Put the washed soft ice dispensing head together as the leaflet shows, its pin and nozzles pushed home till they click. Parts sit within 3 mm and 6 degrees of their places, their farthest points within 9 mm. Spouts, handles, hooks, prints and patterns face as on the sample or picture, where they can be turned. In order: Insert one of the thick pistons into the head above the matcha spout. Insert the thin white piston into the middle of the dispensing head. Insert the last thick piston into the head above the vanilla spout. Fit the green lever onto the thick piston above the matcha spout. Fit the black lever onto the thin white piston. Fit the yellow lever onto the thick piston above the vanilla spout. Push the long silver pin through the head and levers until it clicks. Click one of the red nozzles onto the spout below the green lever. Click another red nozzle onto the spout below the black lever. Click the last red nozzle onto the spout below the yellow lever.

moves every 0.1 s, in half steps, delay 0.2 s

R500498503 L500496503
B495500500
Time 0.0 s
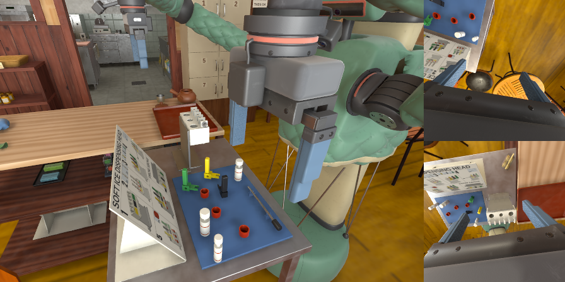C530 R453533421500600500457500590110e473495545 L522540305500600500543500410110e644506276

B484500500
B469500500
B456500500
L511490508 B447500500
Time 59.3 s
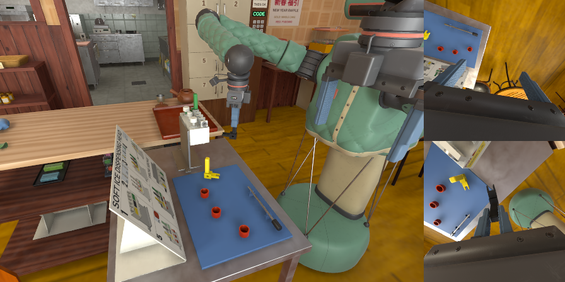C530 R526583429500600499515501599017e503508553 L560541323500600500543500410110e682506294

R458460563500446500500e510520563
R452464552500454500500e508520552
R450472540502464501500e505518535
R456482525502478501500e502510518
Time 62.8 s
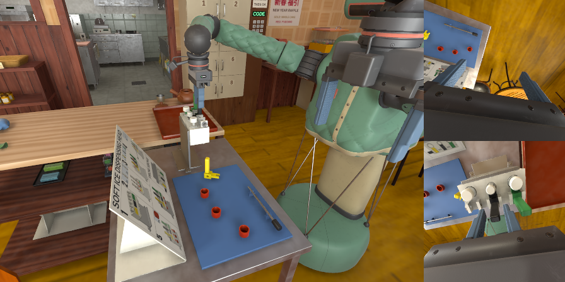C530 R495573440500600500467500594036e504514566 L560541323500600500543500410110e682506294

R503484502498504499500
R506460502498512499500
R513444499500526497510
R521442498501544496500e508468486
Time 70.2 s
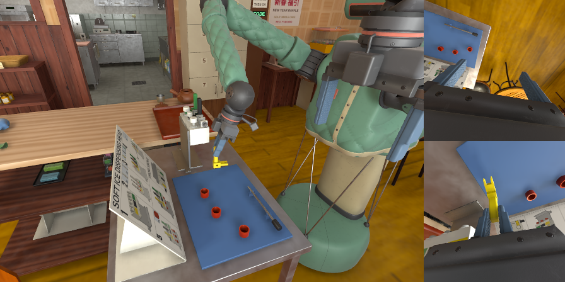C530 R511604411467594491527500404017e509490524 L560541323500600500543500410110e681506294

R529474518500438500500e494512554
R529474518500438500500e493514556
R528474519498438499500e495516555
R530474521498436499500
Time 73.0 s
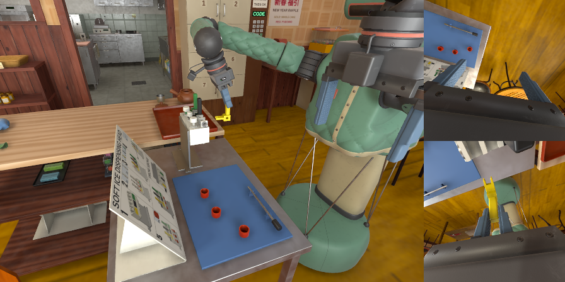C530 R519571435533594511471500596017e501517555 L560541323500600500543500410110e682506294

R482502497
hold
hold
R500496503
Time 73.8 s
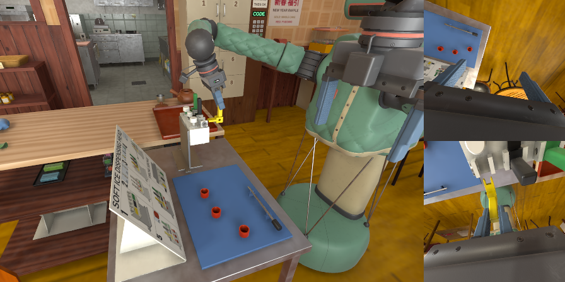C530 R514572433532594512467500594017e500518554 L560541323500600500543500410110e682506294

R462496488
R458496487
R459496489e495504469
R465498490e495502472
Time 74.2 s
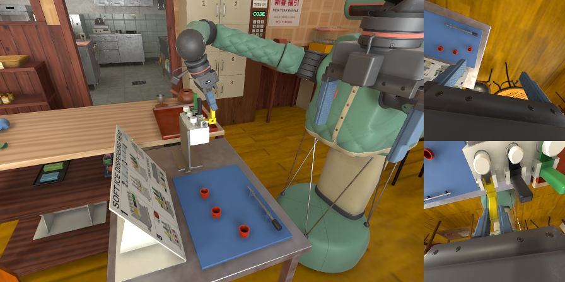C530 R506572430532594512467500594017e499519550 L560541323500600500543500410110e682506294

R476498493
R487500498
hold
R500500503
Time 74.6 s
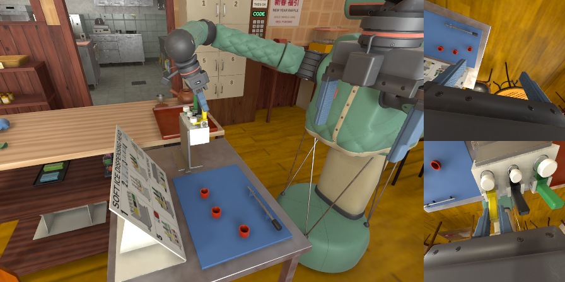C530 R500572428532594512467500594017e499519548 L560541323500600500543500410110e682506294

R500498503502500501500
hold
hold
R502498504500500500519
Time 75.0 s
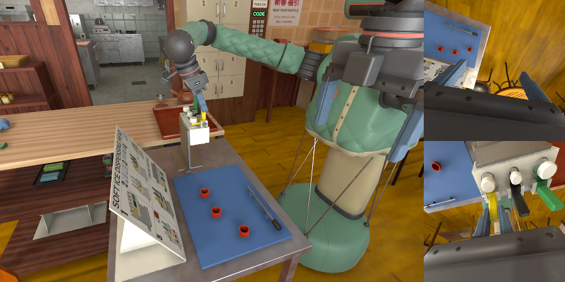C530 R500572428532594512467499594017e499519548 L560541323500600500543500410110e682506294

hold
hold
hold
R502492501 L502498504500500500460
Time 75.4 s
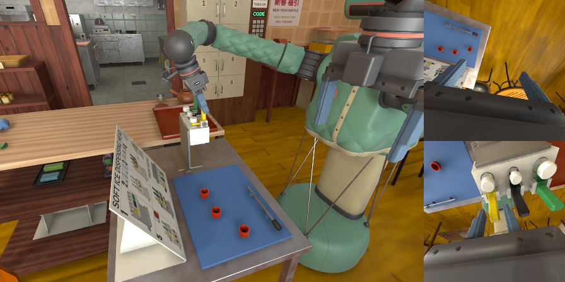C530 R500572429532594512467499594036e499519548 L560541323500600500543500410110e682506294

R496470502 L500504507499504502460
R491444509499500502500 L498514513498508503460
R485424529497502508500e511470515 L495534518497522508460
R482414551496502512500e517464541 L491552523496534512460
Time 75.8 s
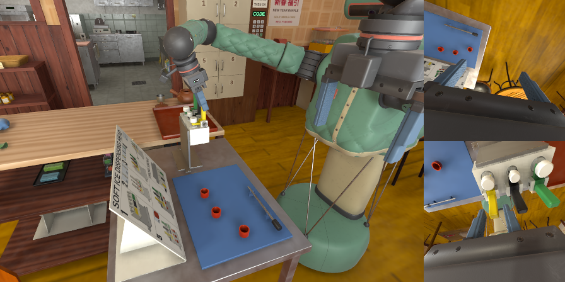C530 R499567429532594512467499594036e500517548 L560542324499600500541500409087e682506294

R483428581494502515500e521476571 L491564523496546517477
R481448604494502515500e524492595 L490570525496552519500
R482472617494502515500e527506604 L489572526498552520500
R483482622494502515500e533514611 L489574526500554522500
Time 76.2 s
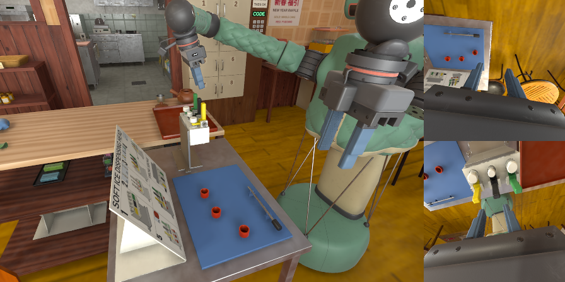C530 R495553444522597508468499595036e505511564 L558556328488599499511500401045e684514291

R486492622495502514500e535522607 L489574526502552521500
R484496621498502513500e537528601 L492574526503552519500
R482498619498502513500e542528600 L492574526505552518500
R482502624495502514500e548536602 L492578529507554517500
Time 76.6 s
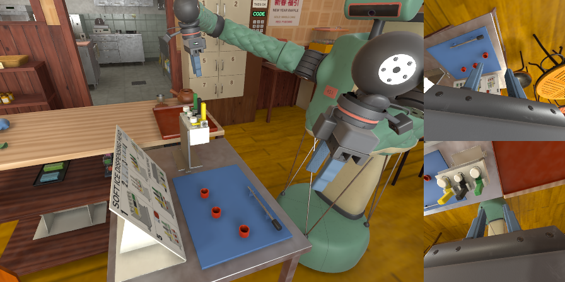C530 R492551469511599504470500595036e513514589 L555572334474596507472500404045e689524289

R483500622495502514500e550540599 L491574530510554517500
R484500613498502510500e548540585 L494572530512552518500
R487498598500502507500e542534569 L495574528513552516500
R488500580499500504500e535528551 L498574528514552515500
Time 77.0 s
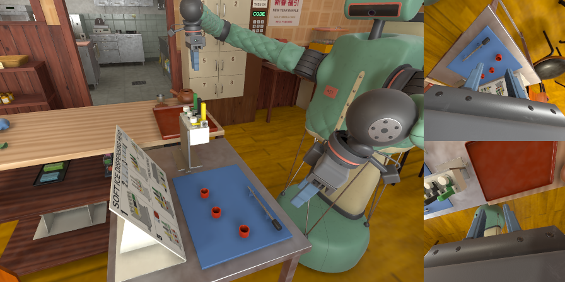C530 R488551495502600501471500596036e525522612 L553589340469592525437500422045e691533287

R491498558 L496570527515552513500
R496498541 L499570526515550510500
R500496522 L499564526514542508500
L500558522511532505500e458520497
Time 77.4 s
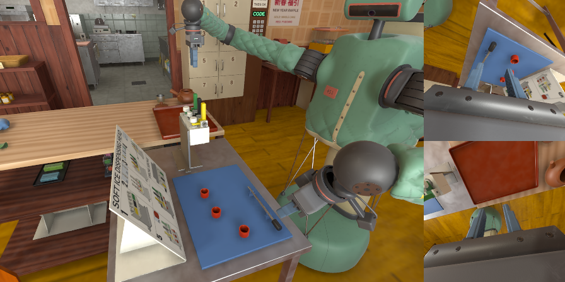C530 R486551508500600500471500596036e532527621 L552604345474585546413500450045e688541286

L499544516505518503500e464510499
R503496500 L499532512e477508498
L501516508e487506498
Le488502499
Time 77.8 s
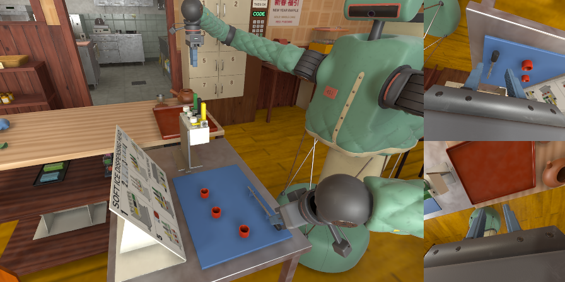C530 R486551509500600500471500596036e532528622 L552615349480582553406500465045e682544286

L503498500500500500500
L500498500
L500498500
hold
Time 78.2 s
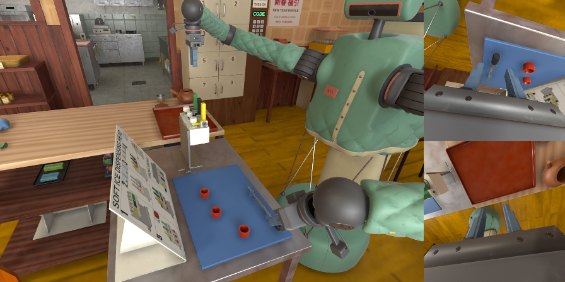C530 R486551509500600501471500596036e532528622 L552616349480582554407500465045e682544285

R503496500 L503496500
R504496498 L503494502
hold
hold
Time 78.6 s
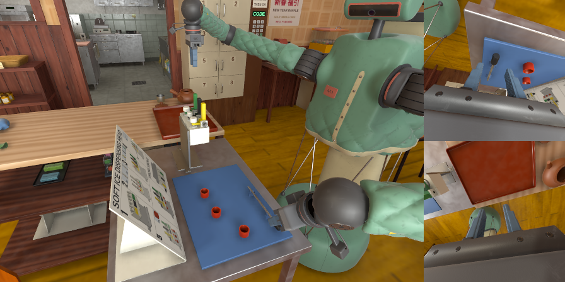C530 R486551508500600500471500596036e532527621 L552616349480582554407500465045e682544285

hold
L502518504
L501538508
L500542510
L498532510e473506501
